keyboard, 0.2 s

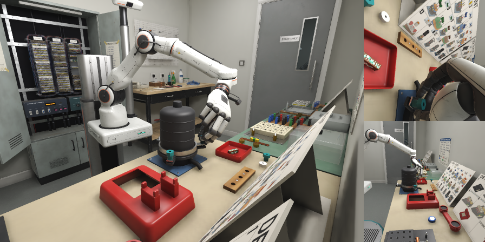R 88 272 703, -58 81 -9, 16 1 -99, 26, tips 21 43 176, 34 91 178, 9 91 177, -14 58 83, -31 58 76. Base. Camera 361, 0 29 96, 100 -1 0

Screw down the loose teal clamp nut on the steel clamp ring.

> a1 q18 z2 index 0 1 1 middle 0 0 1 ring 0 -1 8 little 1 -2 6
